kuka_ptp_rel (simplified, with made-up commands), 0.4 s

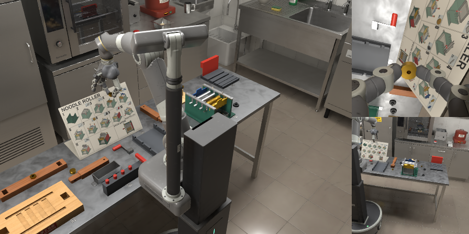R joints -10 20 -17 91 -16 80 -42, 616 -35 1176, 3 0 -100, 98 18 3, 19, tips 0 -25 175, 30 95 176, 0 18 177, -30 99 175. Torso joints 816. Base. Camera -694 771 2115, 58 -57 -59, -70 -72 1

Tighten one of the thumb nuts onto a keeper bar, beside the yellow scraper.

PTP_REL {A1 5.22, A2 -2.73, A3 -4.53, A4 6.28, A5 2.04, A6 -3.66, A7 -11.12}
GRIP(4.0)
SET_torso({t1 -0.9})
